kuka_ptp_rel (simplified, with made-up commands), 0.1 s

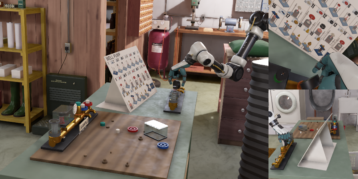R joints 22 8 94 -27 -100 57, 468 -403 990, -1 1 -100, 37 -93 -1, 36, tips 15 12 124, 15 81 125, 6 44 74, -10 40 66, -21 39 60. Torso joints 446. Base. Camera 1891 809 1482, -65 -71 -28, -75 66 4

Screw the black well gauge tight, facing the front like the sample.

PTP_REL {A1 3.06, A2 -0.76, A3 -5.33, A4 -2.34, A5 -4.19, A6 9.44}
